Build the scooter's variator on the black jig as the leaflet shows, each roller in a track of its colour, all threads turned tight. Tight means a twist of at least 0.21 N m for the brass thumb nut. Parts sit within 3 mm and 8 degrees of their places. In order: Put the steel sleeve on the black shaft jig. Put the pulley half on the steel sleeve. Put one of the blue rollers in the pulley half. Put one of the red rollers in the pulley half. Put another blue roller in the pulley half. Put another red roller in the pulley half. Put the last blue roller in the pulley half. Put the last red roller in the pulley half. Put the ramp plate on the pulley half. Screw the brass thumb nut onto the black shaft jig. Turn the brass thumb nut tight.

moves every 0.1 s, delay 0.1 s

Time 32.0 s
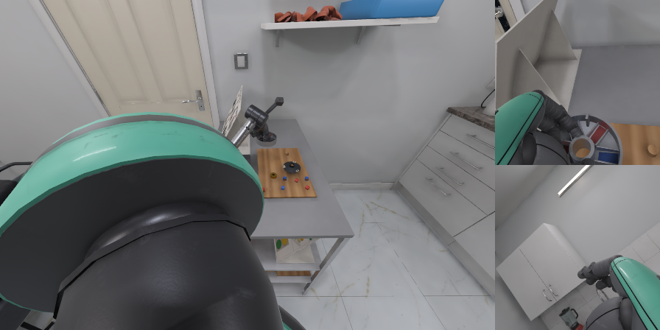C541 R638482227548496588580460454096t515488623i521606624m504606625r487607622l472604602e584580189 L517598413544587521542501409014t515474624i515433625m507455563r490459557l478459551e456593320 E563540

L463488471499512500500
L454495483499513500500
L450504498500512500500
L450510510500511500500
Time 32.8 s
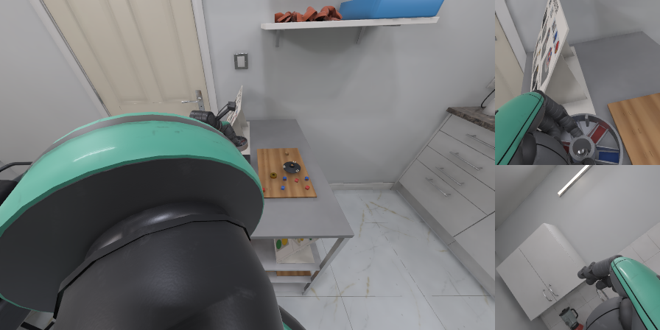C541 R638482227548496588580460455096t515488623i521606624m504606625r487607622l472604602e584580189 L482598406549587505511500401014t516474624i515433625m507455563r490458556l478459551e438594305 E563540

L469510513500505500500
L479506509500503500500
L490502504
hold
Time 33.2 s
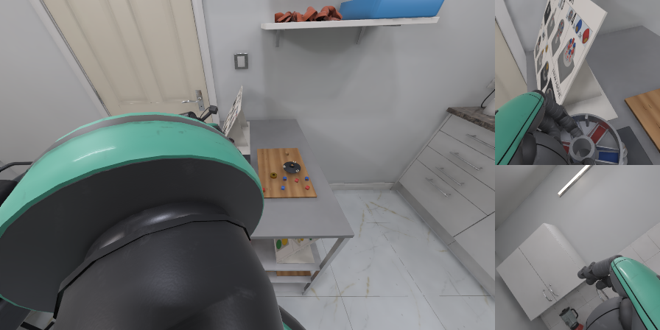C541 R638482227548496588580460455096t515488623i521606624m504606625r487607622l472604602e584580189 L469603412549587501502500400014t516474624i515433625m507455563r490458556l478459551e436590308 E563540

L500499499501500501500
hold
hold
L508499500
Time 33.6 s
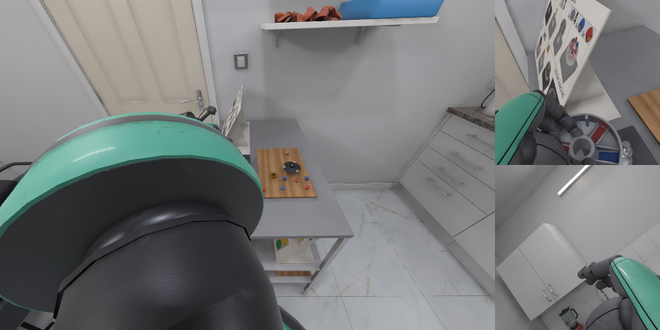C541 R638482227548496588580460454096t515488623i521606624m504606625r487607622l472604602e583580189 L468603412549587501502500400014t516474624i515433625m507455563r490458556l478459551e436590308 E563540

L516499500
L525499500500501501500
L530500500
L530501500
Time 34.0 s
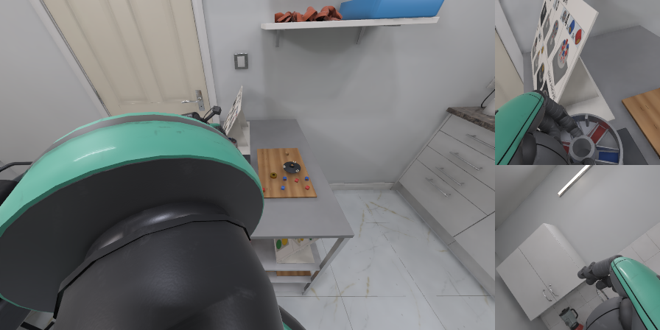C541 R638482227548496588580460454096t515488623i521606624m504606625r487607622l472604602e584580189 L474604412548588501501500400014t516474624i515433625m507455563r490458556l478459551e437591308 E563540

L525503500501500501500
L515507499
L505511499
L500514499
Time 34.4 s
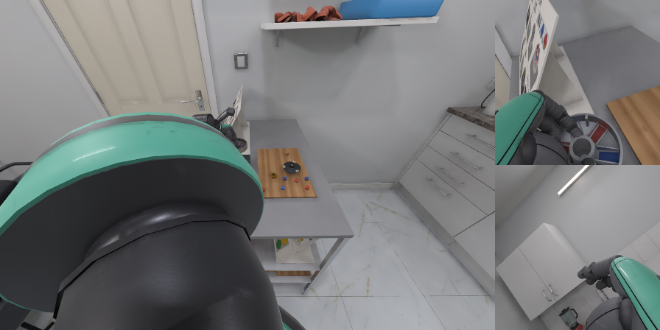C541 R638482227548496588580460454096t515488623i521606624m504606625r487607622l472604602e583580189 L484606412547588501501501400014t516474624i515433625m507455563r490458556l478459551e439592310 E563540

L499515500
L500517499
L500519499e499502495
L500519499
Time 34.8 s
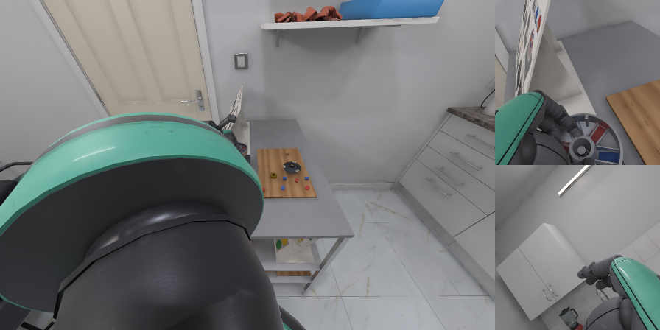C541 R638482227548496588580460454096t515488623i521606624m504606625r487607622l472604602e584580189 L484612412547588501501501400014t516474624i515433625m507455563r490458556l478459551e441594308 E563540

L499515500
L500508500
hold
L500500499
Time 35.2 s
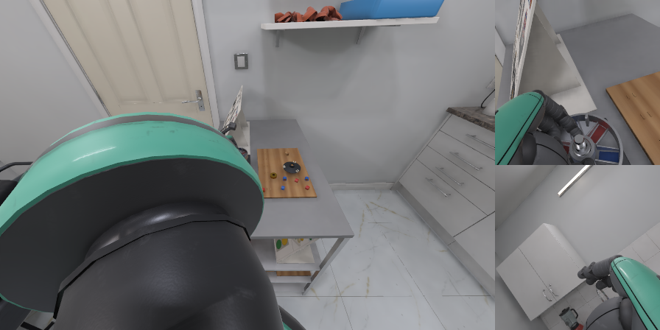C541 R638482227548496588580460454096t515488623i521606624m504606625r487607622l472604602e584580189 L484619413547588501501501400014t516474624i515433625m507455563r490458556l478459551e441594306 E563540

hold
Lt500486496i502515496
Lt500495499i501505499
Lt500501500i500499500
Lt500501500i500499500
Lt500502500i500499500
Lt500503500i500499500
Lt500505500i500497500
Lt500504500i500497500
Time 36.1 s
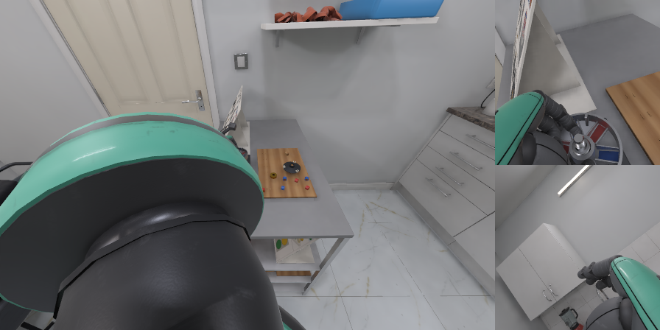C541 R638482227548496588580460454096t515488623i521606624m504606625r487607622l472604602e584580189 L484619412547588501501501400018t516476624i515430626m507455563r490458556l478459551e441594306 E563540

Lt500502500m500500502r500501501l500501501
Lr500501502
Ll500500501
hold
L500498500
L500491500m500501500
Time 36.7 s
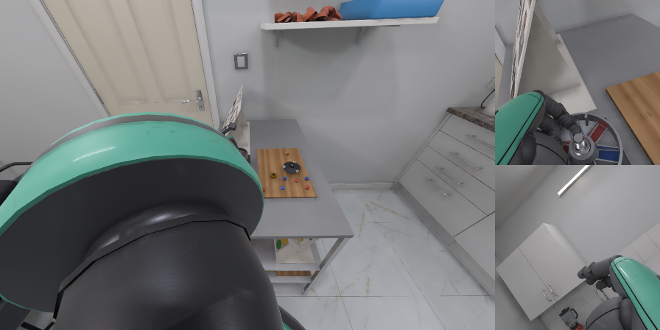C541 R638482227548496588580460454096t515488623i521606624m504606625r487607622l472604602e583580189 L484619412547588501501501400023t516479624i515427626m507455565r490459558l478459552e441595306 E563540

L501482500
L506472497500501500500m500501503r500500502l501501502
L514467493m500501506r500502503l501502503
L527479485499503500500m499500506r501502503l500501502
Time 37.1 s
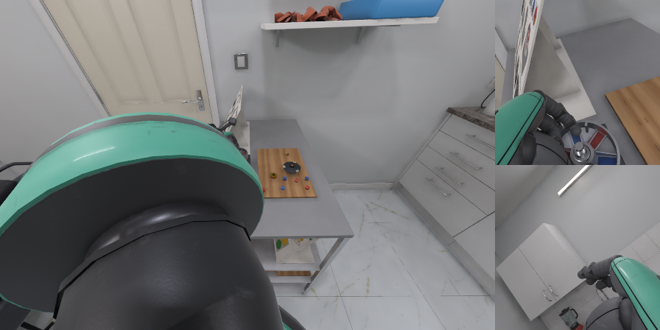C541 R638482227548496588580460454096t515488623i521606624m504606625r487607622l472604602e584580189 L485612412547588501500501400023t516479624i515427626m507456566r490459559l478459553e440593307 E563540

L539497478499504501500m499500505r500502503l500500502
L544509475500504501500m500500504r500500502l501500502
L545511474500504501500m500500502r500500502l501500502
L545512474500504501500m500499502r500500502
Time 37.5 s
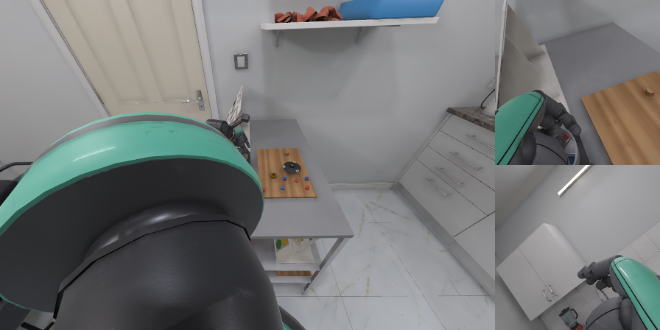C541 R638482227548496588580460454096t515488623i521606624m504606625r487607622l472604602e584580189 L499609404546589499496501400022t516479624i515427626m506457573r490461562l478460556e442595306 E563540

L545513474500505500500r500500502l500500502
L544515475500505500500
L543517476499504501500r500499501l500500502e511506498
L539521480499504501500r500499501
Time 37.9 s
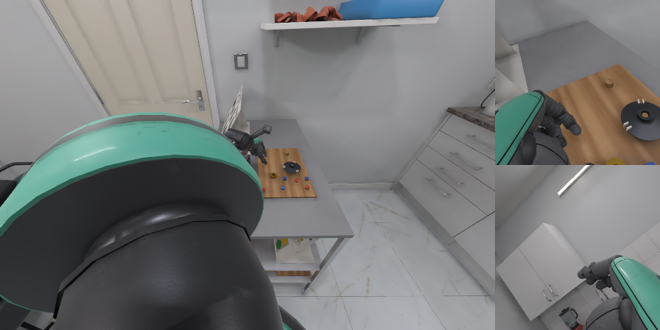C541 R638482227548496588580460454096t515488623i521606624m504606625r487607622l472604602e584580189 L518615393545589496490501401023t516479624i515427626m506456574r490461565l479461558e446599304 E563540

L534523484500504501500
L524522490500503500500
L514517495500502500500
L505510498
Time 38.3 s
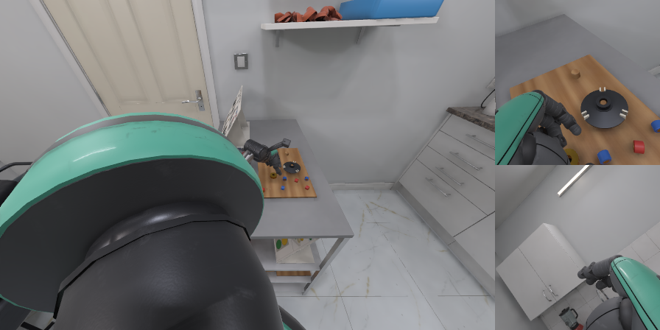C541 R638482227548496588580460454096t515488623i521606624m504606625r487607622l472604602e583580189 L532624386543590493485500401023t516479624i515427626m506456574r490460566l479460559e451601303 E563540

hold
hold
hold
Lt499498501i500504500
Lt499496501i500506500
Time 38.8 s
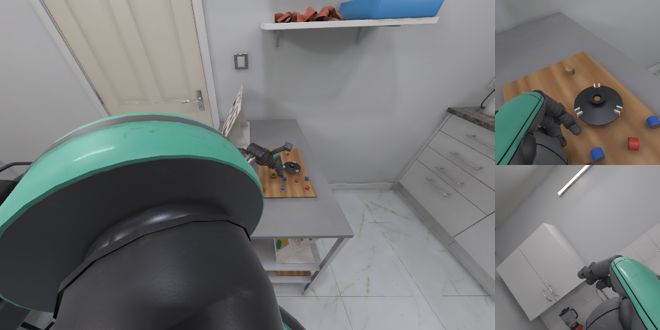C541 R638482227548496588580460454096t515488623i521606624m504606625r487607622l472604602e584580189 L534626385543590493484500401023t516479624i515427626m506456574r490460566l478460559e452602303 E563540

Li500506500
Lt500494500i500505500
Lt500495499i500505499
L500500500t501489497i501511497m500500498r500499498l500500499
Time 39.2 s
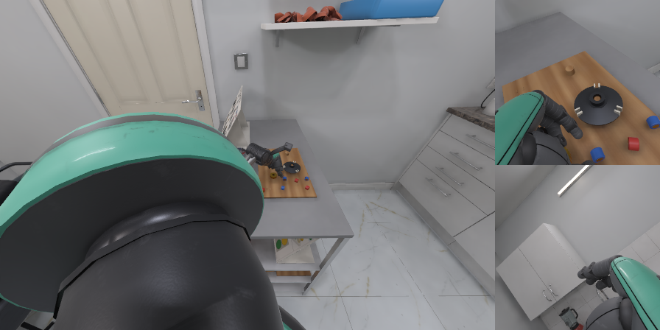C541 R638482227548496588580460454096t515488623i521606624m504606625r487607622l472604602e583580189 L534626385543590493484500401015t515475625i515433626m506456574r490460566l478460559e452602303 E563540

L501501500t500499500i500501500m500501500r500500501l500501500
L506507498i500497501r500500501
L510514496m500500501
L510518497
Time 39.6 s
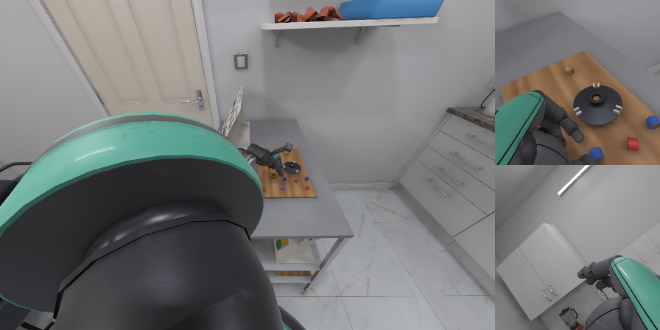C541 R638482227548496588580460454096t515488623i521606624m504606625r487607622l472604602e584580189 L535627385543590493484500401008t515470624i515437625m506457574r490460566l478461559e453602302 E563540

L506518498
L502512499
hold
hold
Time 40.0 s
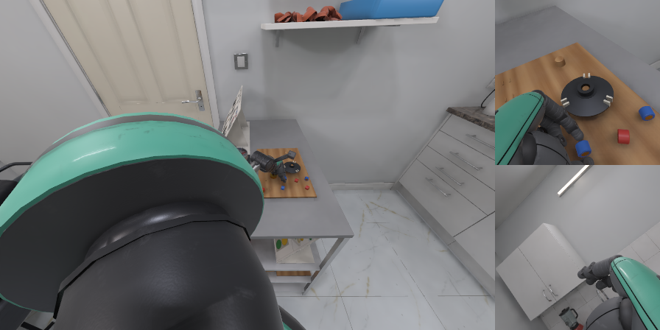C541 R638482227548496588580460454096t515488623i521606624m504606625r487607622l472604602e583580189 L537634384543590493484500401011t515472625i516435626m506456574r490460566l478461559e455603301 E563540

hold
Lt500496500i500503500
Lt500494500i500505500
Lt500494500i500506500
Lt500494500i500506500
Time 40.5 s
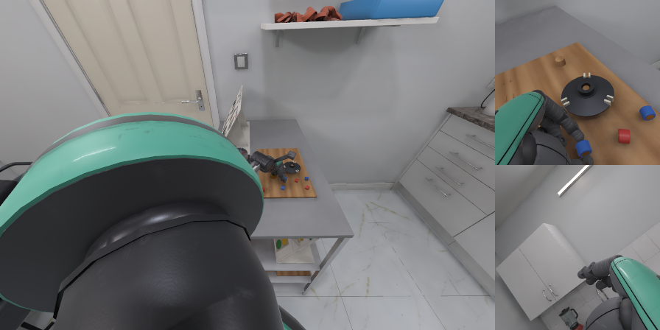C541 R638482227548496588580460454096t515488623i521606624m504606625r487607622l472604602e583580189 L537634384543590493484500401007t515469625i516437626m506456574r490460566l478461559e455603301 E563540

Lt500495500
Lt501496498i501505498r500500499
Lt501492497i502509497m500500497r500500497l501499498
Lt501488495i502512495
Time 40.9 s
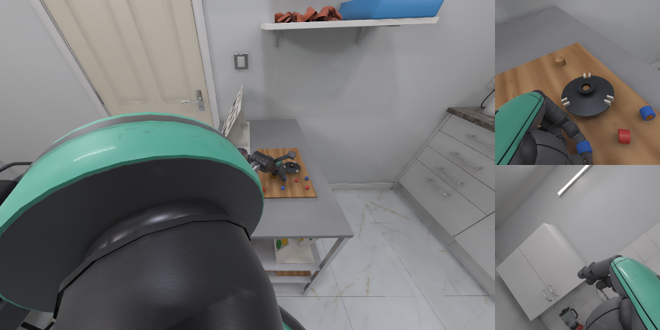C541 R638482227548496588580460454096t515488623i521606624m504606625r487607622l472604602e584580189 L537634384543590493484500401002t515466625i515440626m506456574r490460566l478461559e455603301 E563540

L500498500t501488496m500500497r500500497l501499497
L500491500t501488496m500500497r500500497
L500482500m500500497r500500497l500500498
L499469501m500500497r500500497l500500498
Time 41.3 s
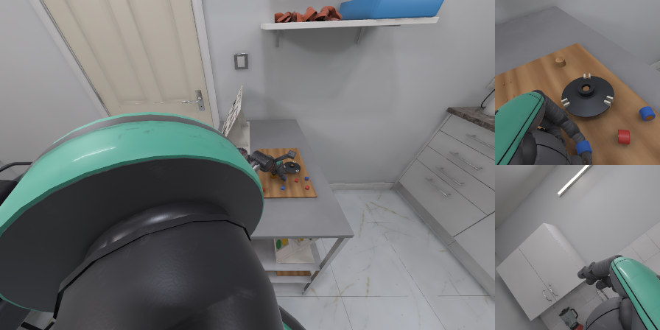C541 R638482227548496588580460454096t515488623i521606624m504606625r487607622l472604602e583580189 L537633384543590493484500401002t515465624i516441625m506456571r490460562l479460556e455603301 E563540

L497459502500499501500
L489457506501496505500m500500497r500499497l500499498
L479460510501493509500
L472470513501490512500m500500497r500499498l500499498
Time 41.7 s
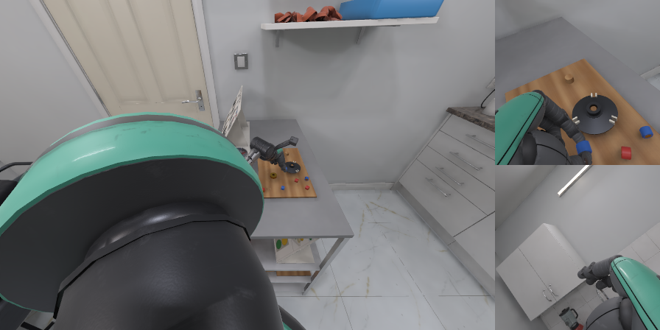C541 R638482227548496588580460454096t515488623i521606624m504606625r487607622l472604602e583580189 L535618385541591495487500401002t515465624i516441625m507456568r490460559l479460554e454601305 E563540

L469480514500489513500e495488520
L468485515500488514500m500500497r499499498l500499498
L468487515500488514500
L468489515499488514500
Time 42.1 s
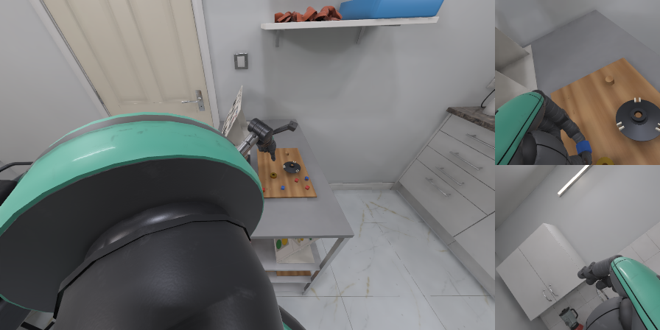C541 R638482227548496588580460454096t515488623i521606624m504606625r487607622l472604602e584580189 L522608391524597501503500400002t515465624i516441625m507456564r490459557l478459552e452597313 E563540

L467491516498489514500m500499499r500498499
L467494516497489514500
L467496516497488514500
L467499516497488514500
